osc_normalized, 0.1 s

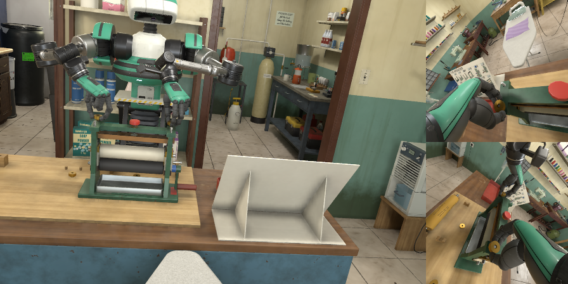R 548 -130 280, 1 -1 -100, 19 98 -1, 20, tips 15 29 124, 24 65 125, 7 63 125, -10 43 56, -22 41 51. L 545 122 282, 0 0 -100, -86 -52 0, 21, tips 16 -27 124, 23 -63 125, 7 -62 125, -10 -43 56, -22 -41 51. Base. Camera 1789 88 630, -94 14 -31, 11 99 12

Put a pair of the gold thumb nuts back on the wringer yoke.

[-0.002, 0.000, 0.001, 0.002, -0.003, -0.298, 0.63, 0.000, 0.000, 0.000, 0.000, 0.000, 0.000, 0.000, 0.000, 0.000, 0.000, 0.000, 0.000, 0.000, 0.000, 0.000, 0.000, 0.000, 0.000, 0.001, 0.000, -0.303, 0.61, 0.000, 0.000, 0.000, 0.000, 0.000, 0.000, 0.000, 0.000, 0.000, 0.000, 0.000, 0.000, 0.000, 0.000, 0.000, 0.000, 0.000, 0.000]
